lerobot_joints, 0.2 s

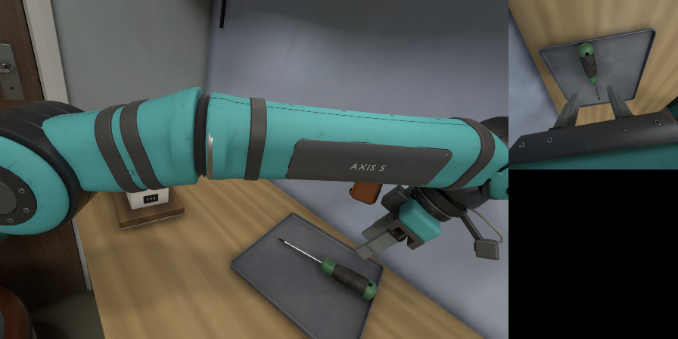R joints 19 43 42 15 111 -138, 951 -253 121, -19 31 -93, -85 -53 -1, 50. Camera 584 -435 389, 43 78 -45, 90 -39 19
{"j1.pos": 19.1, "j2.pos": 43.3, "j3.pos": 41.5, "j4.pos": 14.6, "j5.pos": 111.1, "j6.pos": -137.8, "grip.pos": 46}

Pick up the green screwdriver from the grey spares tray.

{"j1.pos": 19.6, "j2.pos": 45.3, "j3.pos": 40.6, "j4.pos": 14.6, "j5.pos": 110.7, "j6.pos": -139.0, "grip.pos": 46}
